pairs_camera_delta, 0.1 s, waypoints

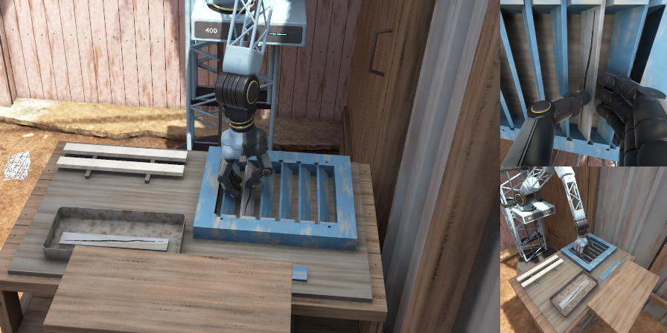R 0 43 1746, 11 80 58, -99 5 12, 12, tips 0 -1 169, 30 34 178, 0 35 179, -30 35 178. Camera 1866, 4 -81 -59

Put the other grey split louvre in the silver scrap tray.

position x=+9 y=+11 z=+6 rotation rx=-0.2 ry=-0.4 rz=+0.5 grip=-1 thumb thumb_x=+0 thumb_y=+0 thumb_z=+0 index index_x=+0 index_y=+0 index_z=+0 middle middle_x=+0 middle_y=-1 middle_z=+0 ring ring_x=+0 ring_y=+0 ring_z=+0
